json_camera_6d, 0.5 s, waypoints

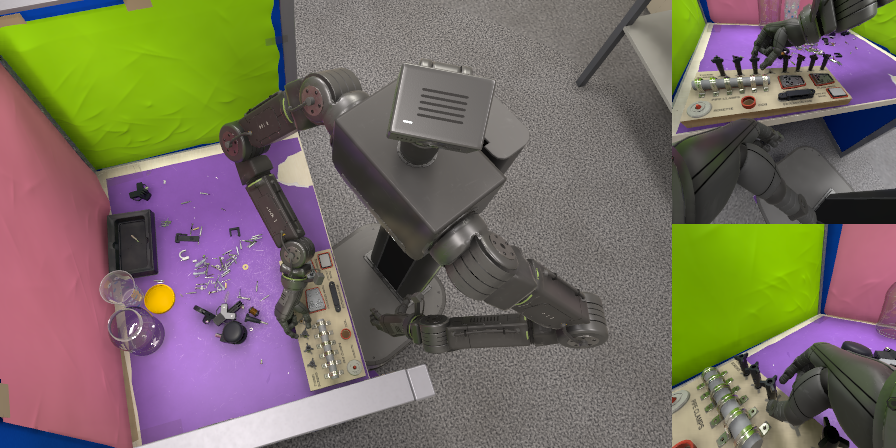R -85 262 1328, 41 77 49, -76 59 -28, 14, tips 13 21 104, 12 58 105, 5 37 62, -8 34 55, -18 33 50. L 139 206 1368, 5 -37 93, 89 -40 -21, 81, tips 13 10 103, 18 -89 104, 3 -90 105, -11 -90 102, -24 -88 86. Base. Camera 1385, 4 -36 -93
{"right": {"position": [-0.085, 0.262, 1.328], "rotation": [0.504, 0.252, -0.826, -0.758, 0.587, -0.283], "gripper": 0.014, "thumb": [0.013, 0.021, 0.104], "index": [0.012, 0.058, 0.105], "middle": [0.005, 0.037, 0.062], "ring": [-0.008, 0.034, 0.055], "little": [-0.018, 0.033, 0.050]}, "left": {"position": [0.139, 0.206, 1.368], "rotation": [-0.452, -0.836, -0.312, 0.891, -0.402, -0.212], "gripper": 0.081, "thumb": [0.013, 0.010, 0.103], "index": [0.018, -0.089, 0.104], "middle": [0.003, -0.090, 0.105], "ring": [-0.011, -0.090, 0.102], "little": [-0.024, -0.088, 0.086]}, "base": [0.000, 0.000, 0.000]}

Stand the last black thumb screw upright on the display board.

{"right": {"position": [-0.138, 0.238, 1.316], "rotation": [0.850, 0.398, -0.344, -0.519, 0.742, -0.425], "gripper": 0.014, "thumb": [0.013, 0.020, 0.104], "index": [0.012, 0.058, 0.105], "middle": [0.005, 0.037, 0.062], "ring": [-0.008, 0.034, 0.055], "little": [-0.018, 0.033, 0.050]}, "left": {"position": [0.139, 0.206, 1.368], "rotation": [-0.452, -0.836, -0.311, 0.891, -0.402, -0.212], "gripper": 0.081, "thumb": [0.013, 0.010, 0.103], "index": [0.018, -0.089, 0.104], "middle": [0.003, -0.090, 0.105], "ring": [-0.011, -0.090, 0.102], "little": [-0.024, -0.088, 0.086]}, "base": [0.000, 0.000, 0.000]}
